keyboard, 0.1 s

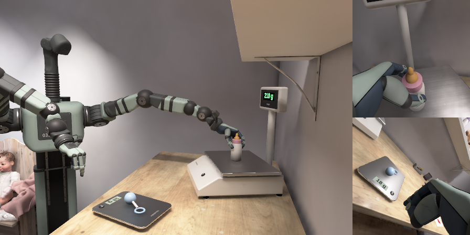R -326 300 810, 20 97 -17, 76 -26 -60, 0, tips 18 37 67, 14 40 105, 5 37 62, -9 34 56. L 263 246 1018, 24 76 -60, -93 -1 -38, 38, tips 13 -13 105, 20 -63 105, 5 -65 105, -8 -36 47. Camera 415, 0 12 99, 100 -1 0

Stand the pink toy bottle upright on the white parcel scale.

L> f2 x15 thumb -1 5 1 index 0 -2 1 middle 0 -3 1
